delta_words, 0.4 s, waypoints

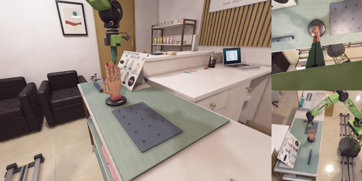R -119 107 696, 0 100 0, 59 0 -81, 0. Base. Camera 362, -1 37 93, 100 3 0

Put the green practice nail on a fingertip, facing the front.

R down 6 tipaway 0 close 1 B500500500
